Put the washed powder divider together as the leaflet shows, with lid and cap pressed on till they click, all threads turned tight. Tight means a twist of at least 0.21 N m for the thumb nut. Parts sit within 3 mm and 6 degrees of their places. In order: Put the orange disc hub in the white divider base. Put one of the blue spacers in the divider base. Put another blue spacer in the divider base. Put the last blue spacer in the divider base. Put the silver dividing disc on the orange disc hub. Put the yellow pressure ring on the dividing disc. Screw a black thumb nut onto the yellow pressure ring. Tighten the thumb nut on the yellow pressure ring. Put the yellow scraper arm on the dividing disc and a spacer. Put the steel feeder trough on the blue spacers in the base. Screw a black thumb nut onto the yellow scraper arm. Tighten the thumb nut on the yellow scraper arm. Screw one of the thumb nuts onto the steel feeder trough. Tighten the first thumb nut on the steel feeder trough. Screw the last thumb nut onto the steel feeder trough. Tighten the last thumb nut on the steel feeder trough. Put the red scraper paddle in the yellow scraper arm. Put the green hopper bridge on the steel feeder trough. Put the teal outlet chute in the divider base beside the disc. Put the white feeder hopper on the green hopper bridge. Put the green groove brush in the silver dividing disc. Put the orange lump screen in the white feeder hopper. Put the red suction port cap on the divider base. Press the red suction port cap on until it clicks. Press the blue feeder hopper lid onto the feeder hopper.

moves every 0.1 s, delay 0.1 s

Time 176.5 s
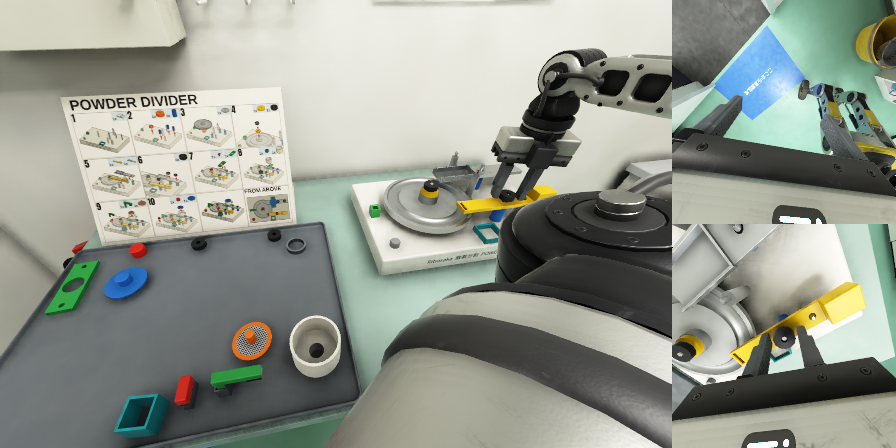C542 R587579359500600500599500483029e607519290 L393560179500600500568500573110e434520122 E453542

R500500500
hold
R500500500500505500500
R500500500500525500500
R500500500500544500500
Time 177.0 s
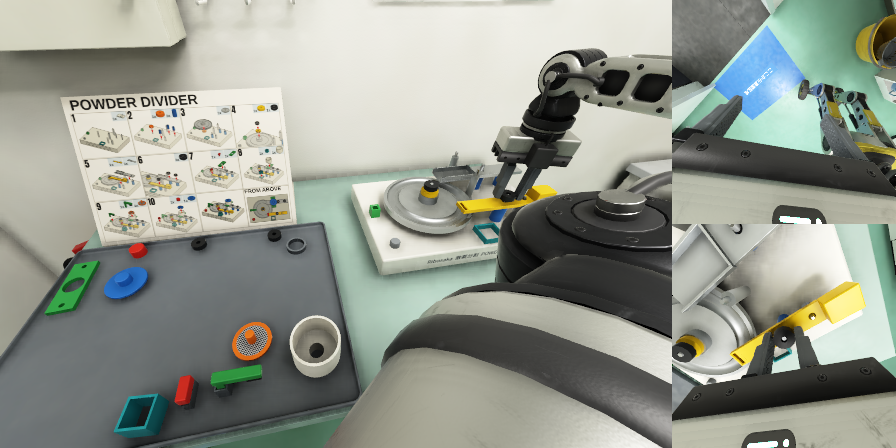C542 R587579359500600500597500475029e607518290 L393560179500600500568500573110e434520122 E453542

R500500500500551500500e499497501
R500500500500552500500
R499500500500553500500
R499500500500553500500
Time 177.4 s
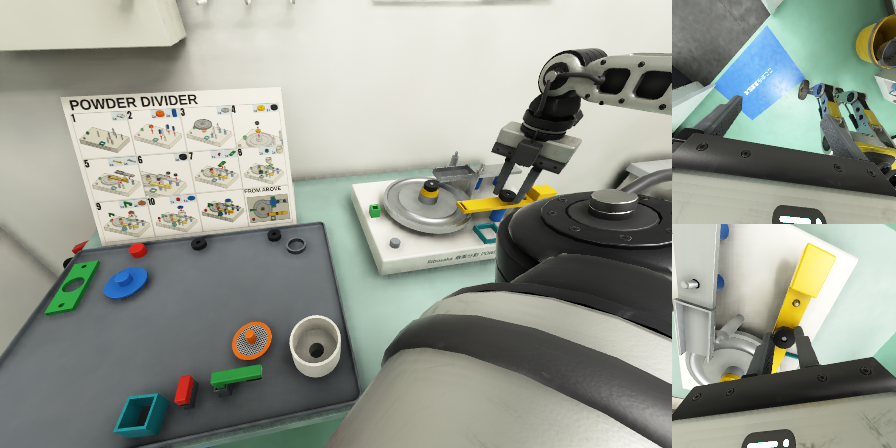C542 R587579359500600500561500421029e607516290 L393560179500600500568500573110e434520122 E453542

R499500501500553500500e498495502
R499500501500553500500
R499500501500553500500
R499500501500553500500e498494502
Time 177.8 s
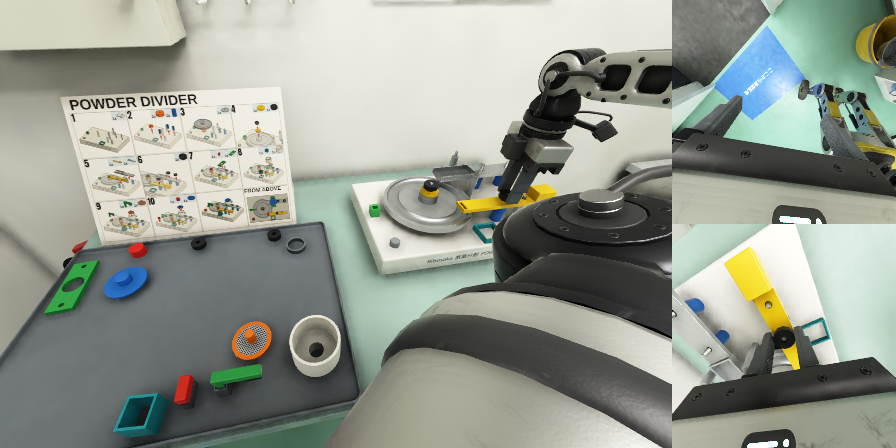C542 R587579358500600500476500403029e606512290 L393560179500600500568500573110e434520122 E453542

R499500501500552500500
R499500502500552500500
R499500502500553500500e497493502
R500500502500553500500
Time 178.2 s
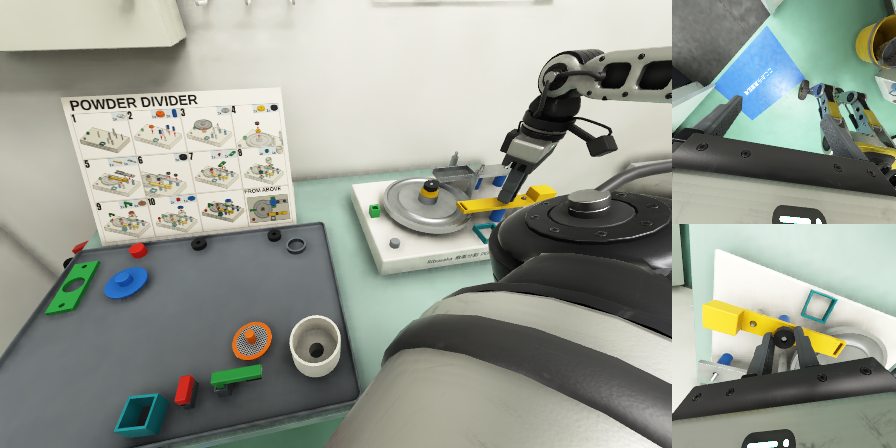C542 R587579358500600499419500441029e605510291 L393560179500600500568500573110e434520122 E453542

R500500502501553499500
R500500502501553499500e497493502
R500500502501553499500
R500500502500553499500
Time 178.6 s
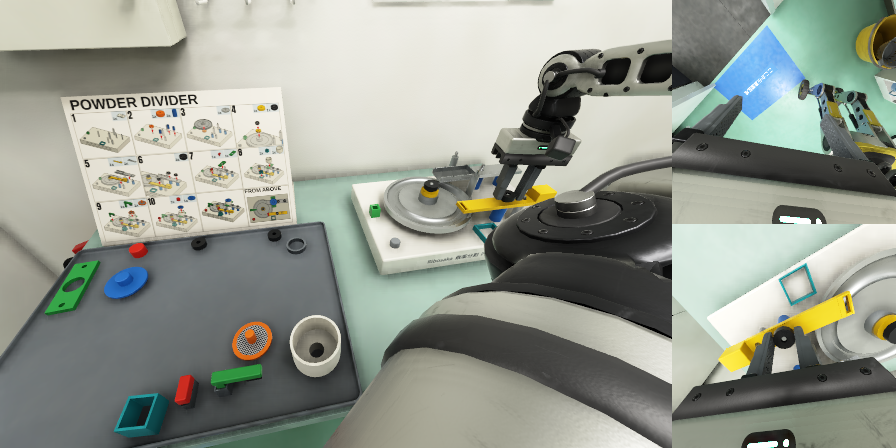C542 R586579358500600499404500526029e603505291 L393560179500600500568500573110e434520122 E453542

R501500502500553499500
R501500502500553499500e495491503
R501500502500553499500
R501500502500553499500
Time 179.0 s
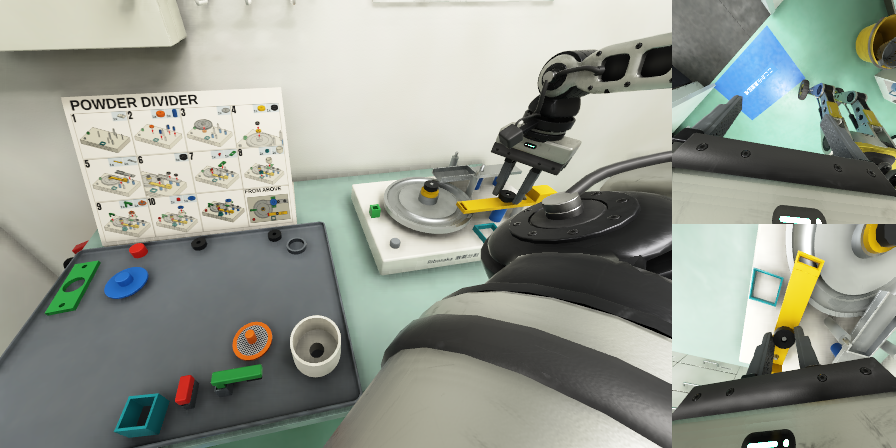C542 R586579358499600499452500588029e601501292 L393560179500600500568500573110e434520122 E453542

R501501502500553499500
R501501501500553499500e492489504
R502501501500553499500
R501501501500552499500
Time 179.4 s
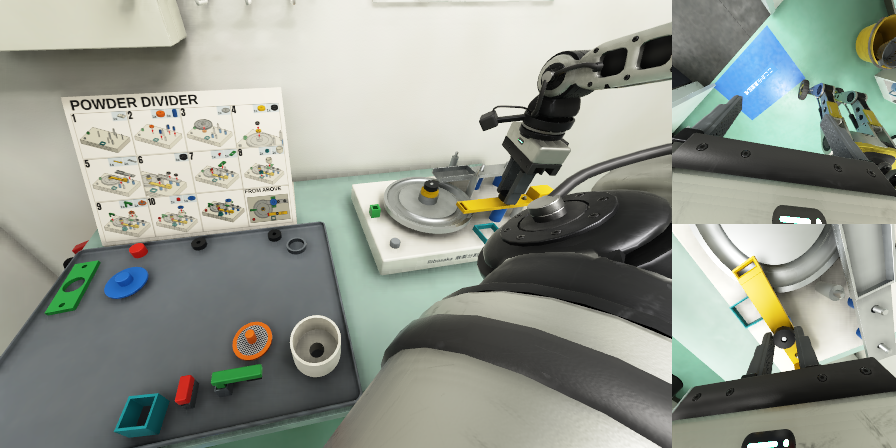C542 R586579359500600500529500596029e597495294 L393560179500600500568500573110e434520122 E453542

R501501501500552499500e490487506
R501501501500548499500
R501501500500529500500
R501501500500510500500
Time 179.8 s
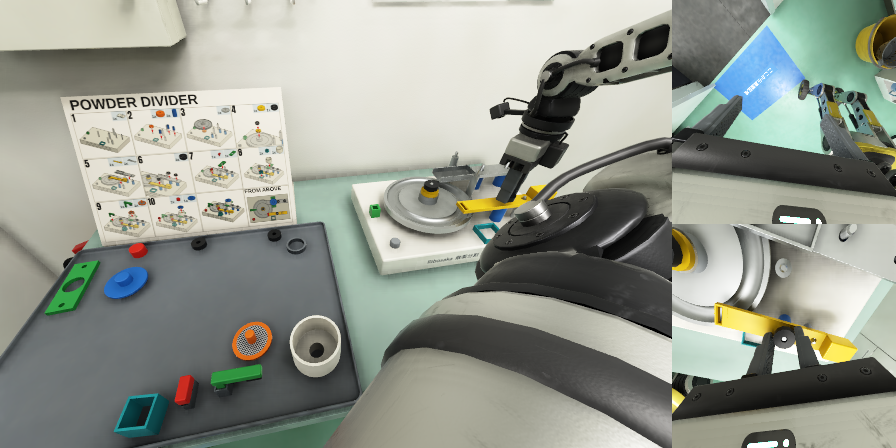C542 R586579359500600500585500553029e594491296 L393560179500600500568500573110e434520122 E453542

hold
hold
R501500500500500500510
R501500500500500500507
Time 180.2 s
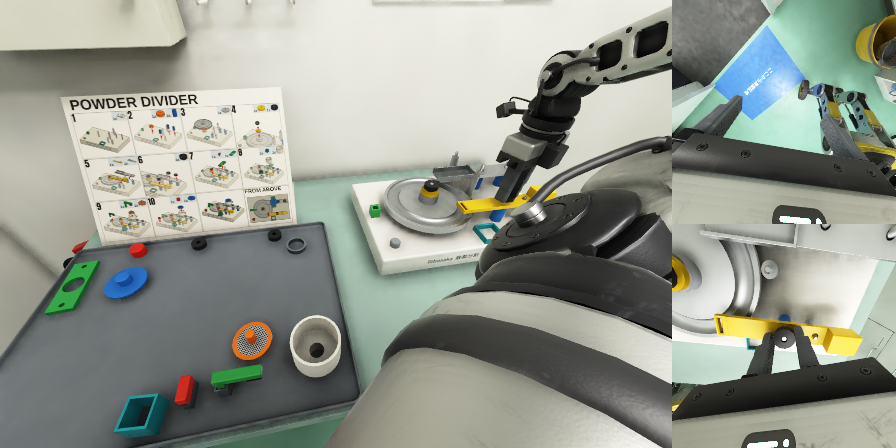C542 R587579359500600500587500550038e593490296 L393560179500600500568500573110e434520122 E453542

hold
hold
R499500500500494500500
R500500500500475500500
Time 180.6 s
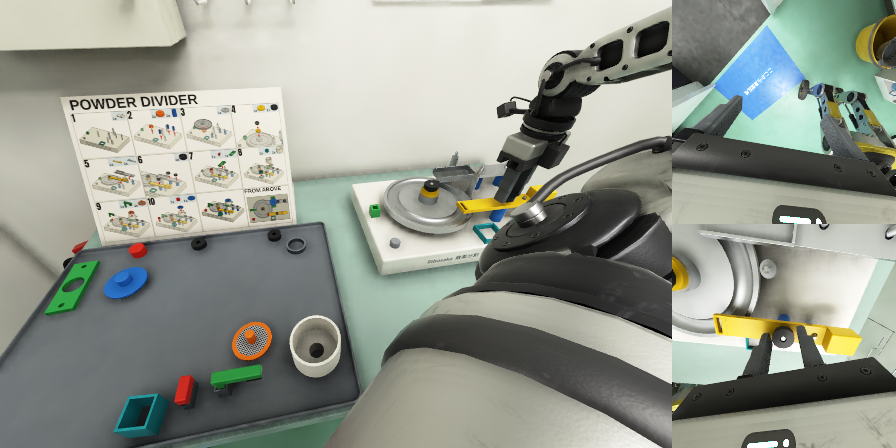C542 R587579359500600500585500553036e594491295 L393560179500600500568500573110e434520122 E453542

R500500500500457500500e510513496
R500500500500449500500
R500500500500447500500
R500500500500447500500
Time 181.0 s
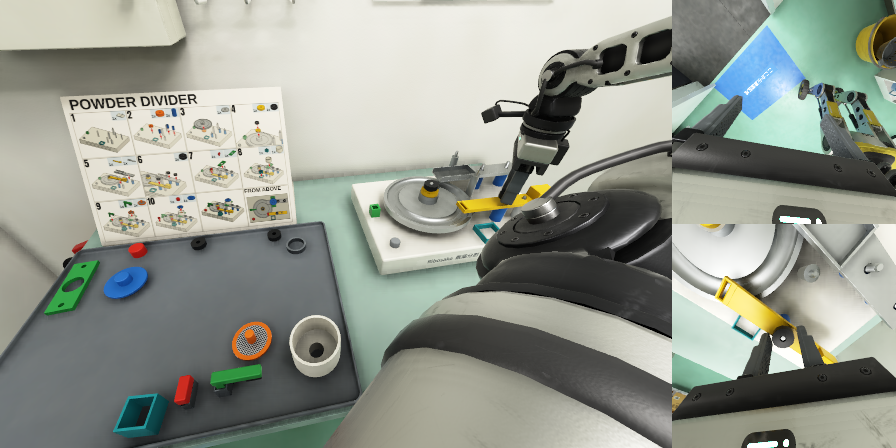C542 R587579359500600500530500596036e598496293 L393560179500600500568500573110e434520122 E453542

R500500500500448500500e509514497
R500500500500448500500
R500500500500447500500
R500500500500447500500
